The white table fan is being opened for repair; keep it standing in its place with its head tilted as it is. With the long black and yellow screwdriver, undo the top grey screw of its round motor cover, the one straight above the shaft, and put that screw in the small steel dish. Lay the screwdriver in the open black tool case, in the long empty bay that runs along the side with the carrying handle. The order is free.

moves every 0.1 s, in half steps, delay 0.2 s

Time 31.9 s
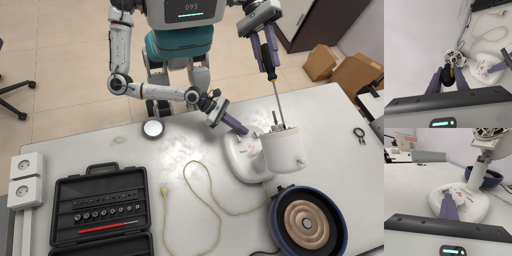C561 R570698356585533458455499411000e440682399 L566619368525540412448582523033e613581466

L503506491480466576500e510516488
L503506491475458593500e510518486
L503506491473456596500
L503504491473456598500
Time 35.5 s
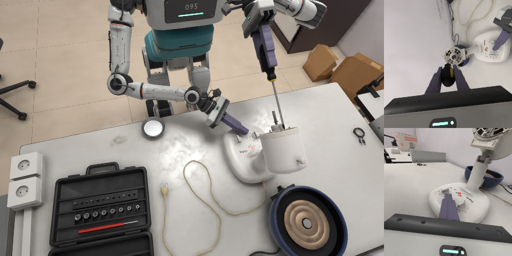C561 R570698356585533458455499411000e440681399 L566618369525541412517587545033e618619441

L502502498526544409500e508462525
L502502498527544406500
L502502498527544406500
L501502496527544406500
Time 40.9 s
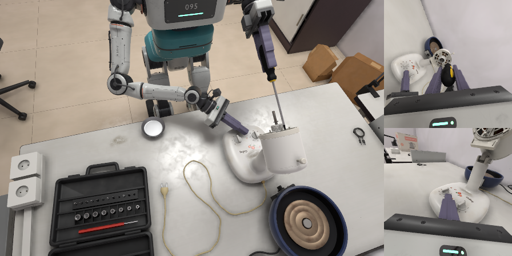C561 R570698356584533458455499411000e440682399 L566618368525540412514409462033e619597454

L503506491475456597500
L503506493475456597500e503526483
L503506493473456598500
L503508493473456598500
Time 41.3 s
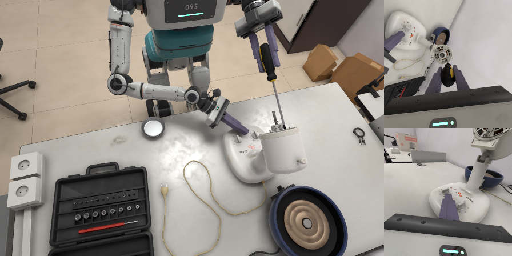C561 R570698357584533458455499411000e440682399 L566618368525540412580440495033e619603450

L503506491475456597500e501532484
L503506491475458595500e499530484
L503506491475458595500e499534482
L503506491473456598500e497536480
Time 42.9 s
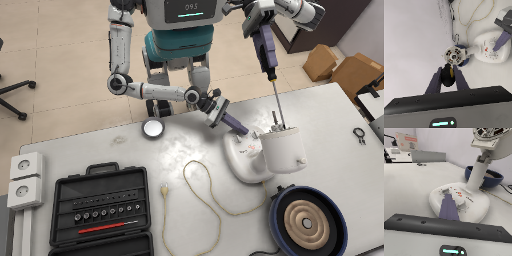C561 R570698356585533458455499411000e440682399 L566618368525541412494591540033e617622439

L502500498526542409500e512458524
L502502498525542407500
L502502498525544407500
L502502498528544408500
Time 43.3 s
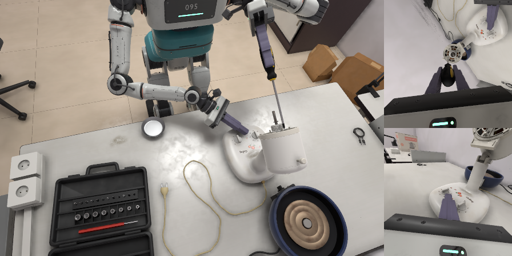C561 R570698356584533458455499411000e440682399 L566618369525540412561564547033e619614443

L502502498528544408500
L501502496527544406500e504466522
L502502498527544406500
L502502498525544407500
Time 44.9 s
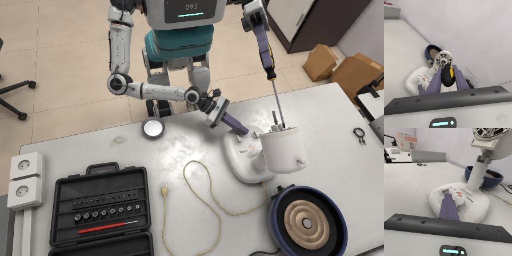C561 R570698356585533458455499411000e440682399 L566618369524541412427448456033e618590459

L502502498527544404500
L501504496527544406500
L501502496527544406500e488476516
L502500498527544406500
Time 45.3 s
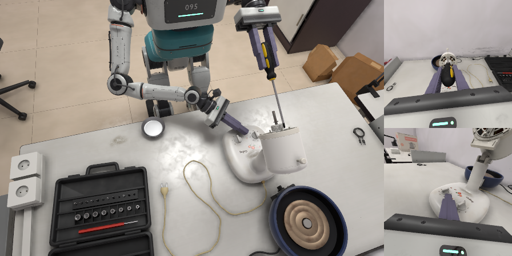C561 R571698356585533458455499410000e440682399 L566618369525541412404520482033e616585463

L502502498525544407500
L502504498524540413500
L502502498515524445500e489484510
hold
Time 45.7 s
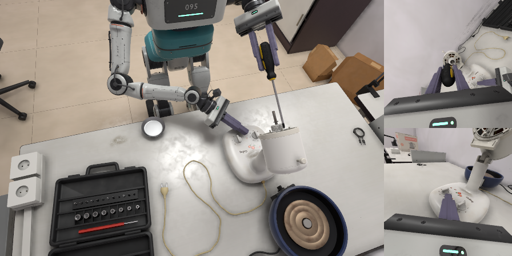C561 R570698356585533458455499411000e440682399 L566618369525541412440578519033e613581466

hold
L503502495500500500500
hold
hold
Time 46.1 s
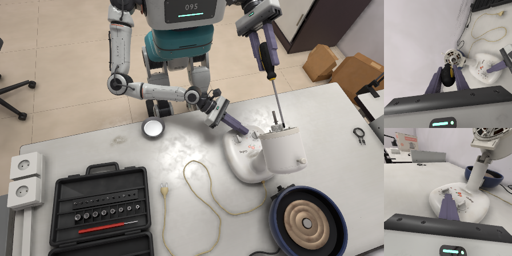C561 R570698356585533458455499411000e440682399 L566618369525540412448582523033e613580467

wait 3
L501504496
L503506495
L505506491
L504506487499498506500
L502506489490482540500
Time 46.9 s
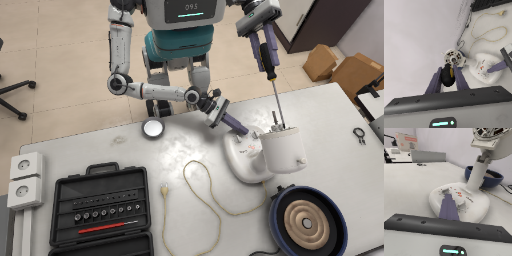C561 R570698356585533458455499411000e440682399 L566618368525540412447582523033e613580466

L503506491480464576500
L503506493475458593500
L503506493473458598500e512522488
L503506491473456598500
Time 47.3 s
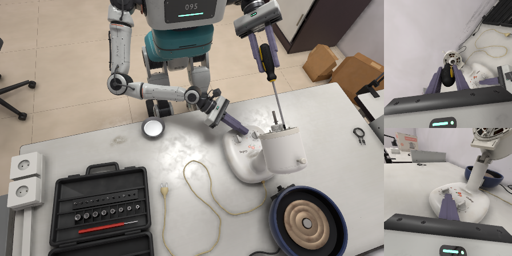C561 R570698356585533458455499411000e440682399 L566618368525540412413550498033e614584463

L503506491475456597500
L503506491475456595500
L503506491473456598500
L503506491473456598500e510524486
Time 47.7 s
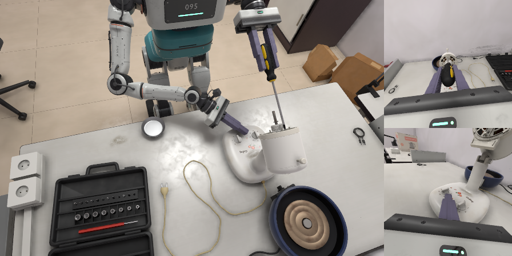C561 R570698356584533458455499411000e440682399 L565618368526540412414468461033e616588459

L505506491475458597500e508522489
L505506491475458597500e510526486
L503506491473456598500e507528483
L503506491473456598500e508528485
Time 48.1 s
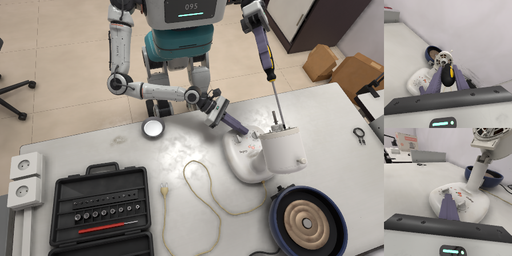C561 R570698356584533458455499411000e440681399 L566618368525540412464419453033e618593456

L503506491475458597500
L505506493475458597500
L505506493473456598500
L503506493475456597500
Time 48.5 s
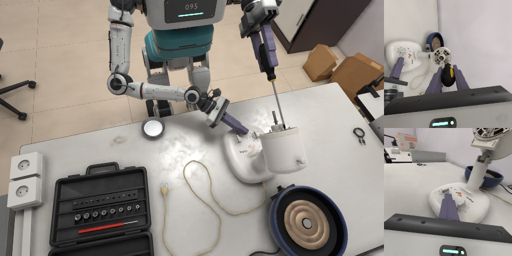C561 R570698357584533458455499411000e440682399 L566618368525540412542414472033e619599452

L503506493475456597500e501526484
L503508493475456597500
L503508493475456597500
L503508493475456597500
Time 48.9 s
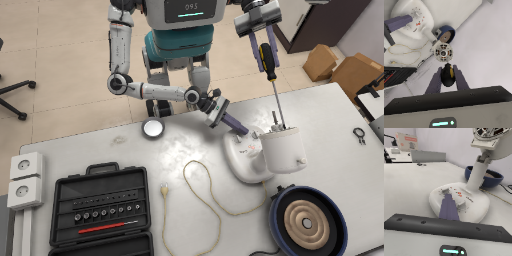C561 R570698356584533458455499411000e440682399 L566618368525540412593464510033e620605449

L503508491475458595500e500528486
L503506491475458597500e497530484
L501506492475458597500e494538479
L501508492473458598500e496528487
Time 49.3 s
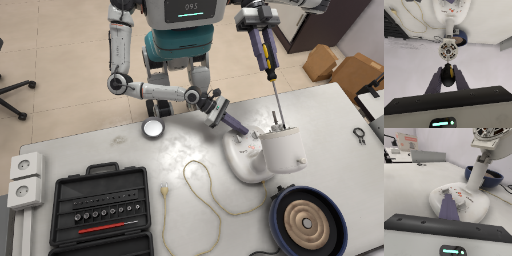C561 R570698356584533458455499411000e440682399 L566618368526540412578546543033e619612444

L501508492473458598500e499518494
L503504491473458598500e496526488
L503506491476460591500e493530485
L503506491485476557500e496524490
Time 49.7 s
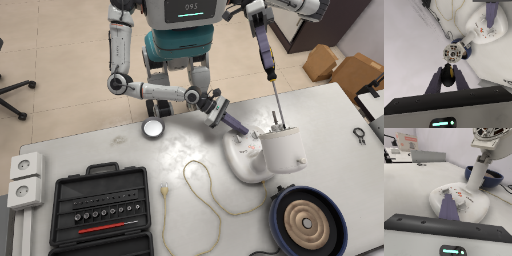C561 R570698356584533458455499411000e440682399 L566618368525540412511589544033e618617441

L503506491495492521500
hold
hold
L500502498
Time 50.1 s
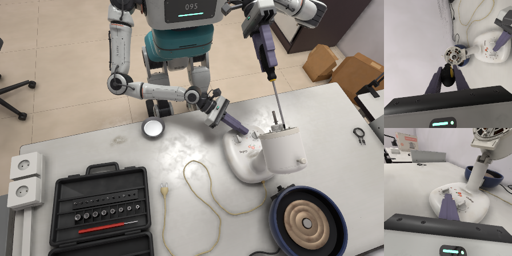C561 R570698357584533458455499411000e440682399 L566618368525540412493591540033e617620440

L498500502503504495500
L498500502512520462500
L502500500522536423500
L504502497526542409500
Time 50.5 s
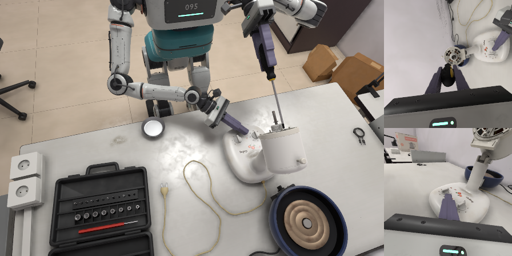C561 R570698356585533458455499411000e440682399 L565618369525541412517588545033e618618441

L502502498528544408500
L502502498527544406500e506462523
L502502498525544407500
L502502498525544407500
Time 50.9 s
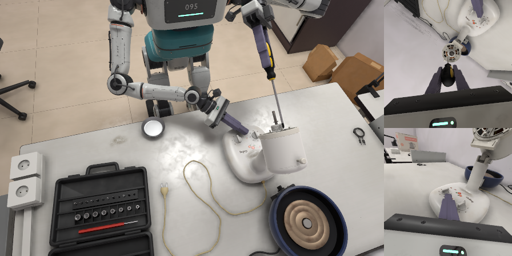C561 R570698356585533458455499411000e440682399 L565618369525541412581540542033e619610445

L502502498527544406500
L501502496527544406500e499468520
L501502496525544407500
L502502498527544406500
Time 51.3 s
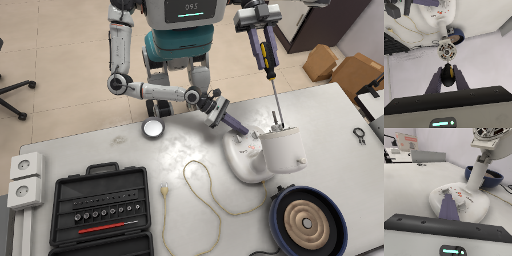C561 R570698356585533458455499411000e440682399 L565618369525540412594467512033e620604450

L502502498527544406500
L502502498527544406500e497470521
L502502498527542406500
L502502498525542407500
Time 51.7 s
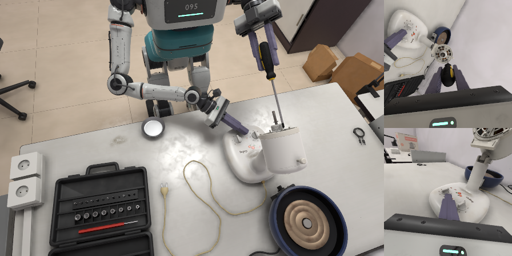C561 R570698356585533458455499411000e440682399 L565618369525541412554419478033e619598454

L501502496527544406500
L503502495527544406500e495476519
L502502498527544406500
L502502498527544406500
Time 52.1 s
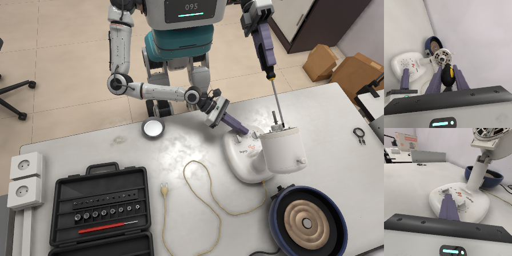C561 R570698356585533458455499411000e440682399 L565618369525540412468418453033e618592457

L502502498527542406500
L501502496527542406500e490474516
L501502496527544406500
L502502498527544406500
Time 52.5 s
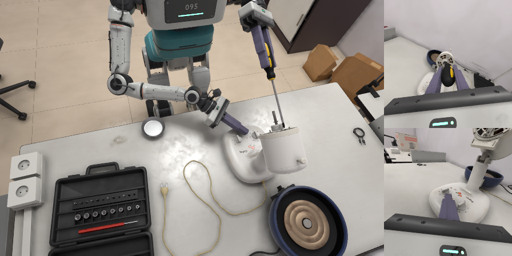C561 R570698356585533458455499411000e440682399 L565618369525540412411473462033e616587461

L502502498527544406500e488476516
L502502498527544406500
L502502498527544406500
L502504498527542406500
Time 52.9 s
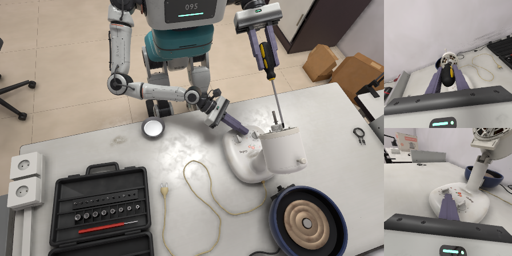C561 R570698356585533458455499411000e440681399 L565618369525541412411546497033e614583464

L501502496524540413500e484478515
L501500496513524445500
L502502498505508481500
L504504497
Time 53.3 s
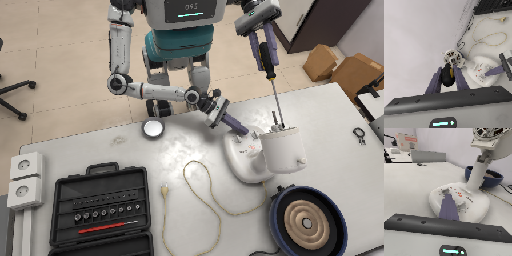C561 R570698356585533458455499411000e440682399 L565618369525540412448582523033e612579467

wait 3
L501502496
hold
hold
L503502495
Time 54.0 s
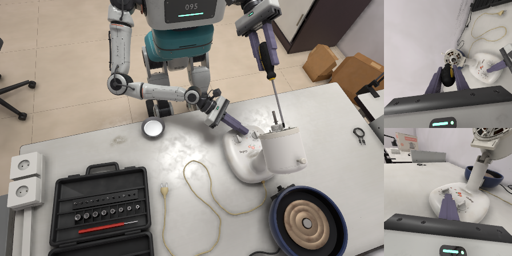C561 R570698356585533458455499411000e440682399 L565618369525541412448582523033e612579467

L503502493
L504504489
L504506487499498506500
L505506491488482540500
L505506491478466577500
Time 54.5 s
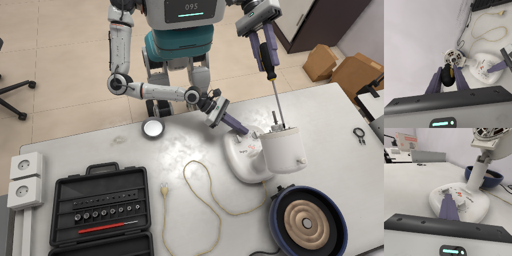C561 R570698356584533458455499411000e440682399 L566618368525541412448582523033e612579466

L505506491475458593500
L503506491473456598500e512522486
L503506491473456598500e510520488
L503506491473456596500e512522484
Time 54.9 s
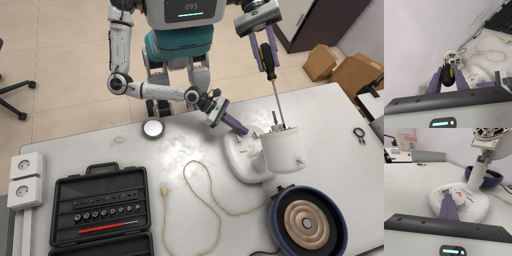C561 R570698357585533458455499411000e440682399 L566618368525540412406533488033e614584463

L503506491473456596500e513524482
L505506491473458598500e512526486
L505506491473458598500
L503506491473456598500
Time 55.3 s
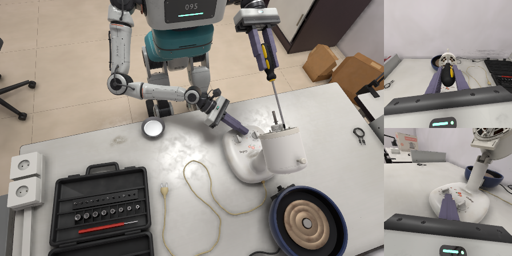C561 R570698356584533458455499411000e440682399 L565618368526540412414469460033e616588460

L503506491473456598500
L503506491473458598500
L503506491473458598500e508524487
L503506491475458597500e506522489
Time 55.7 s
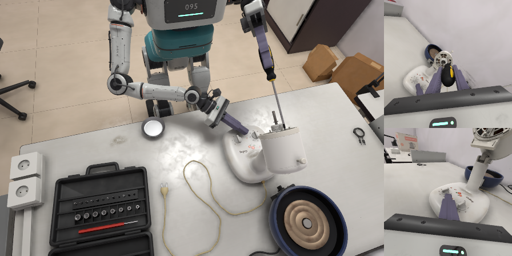C561 R570698357584533458455499411000e440682399 L566618368526540412474415454033e618594456

L503506491475458595500e506526485
L503506491473456596500e505528483
L503506491473456598500
L503506491473456598500
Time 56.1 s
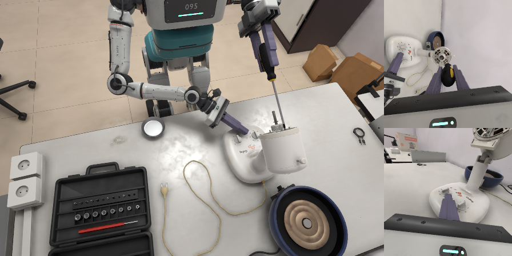C561 R570698356584533458455499411000e440682399 L566618368525540412550417477033e619599452

L503506491473456598500
L503506491473458598500e501532484
L503506491473458596500e502528486
L503506491475458595500e499530484
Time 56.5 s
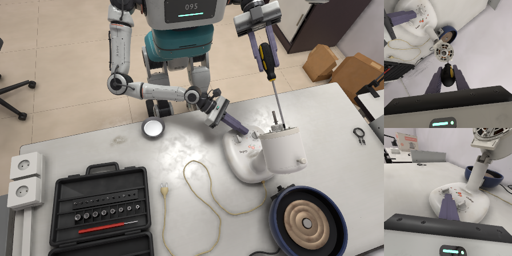C561 R570698357585533458455499411000e440682399 L565618368526540412595473515033e619606448

L503506491473456598500e499536480
L503506491473456598500e497534480
L503506491473458598500
L503506491473458598500
